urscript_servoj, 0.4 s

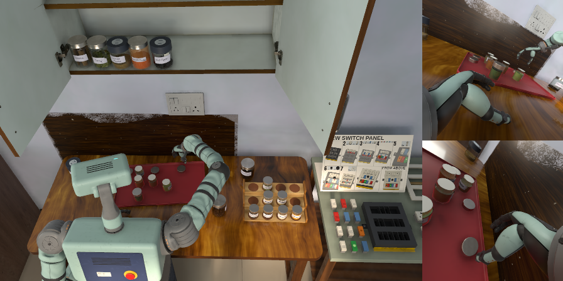R joints 92 50 -87 66 126 -46 -16, 668 -144 821, 0 0 -100, 61 79 0, 58, tips 12 4 105, 18 75 105, 3 74 105. L joints -21 11 -15 128 61 -35 34, 347 83 749, 24 -91 -34, -97 -26 0, 66, tips 13 0 105, 18 -79 106, 3 -78 105. Torso joints 165. Base. Camera -560 -408 2267, 68 5 -73, 4 -100 -4
servoj([1.6110, 0.8692, -1.5267, 1.1537, 2.1977, -0.8000, -0.2725]) # right
rq_move(71) # right
set_thumb([0.012, 0.004, 0.105]) # right
set_index([0.018, 0.075, 0.105]) # right
set_middle([0.003, 0.074, 0.105]) # right
servoj([-0.3629, 0.1900, -0.2666, 2.2424, 1.0688, -0.6028, 0.6003]) # left
rq_move(47) # left
set_thumb([0.013, 0.000, 0.105]) # left
set_index([0.018, -0.079, 0.106]) # left
set_middle([0.003, -0.078, 0.105]) # left
set_torso([0.165])
set_base([0.000, 0.000, 0.0000])

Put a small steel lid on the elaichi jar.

servoj([1.4658, 0.7599, -1.4060, 0.9856, 2.2582, -0.8564, -0.5506]) # right
rq_move(92) # right
set_thumb([0.012, 0.008, 0.105]) # right
set_index([0.018, 0.071, 0.105]) # right
set_middle([0.003, 0.069, 0.105]) # right
rq_move(46) # left
set_base([0.000, 0.000, 0.0003])
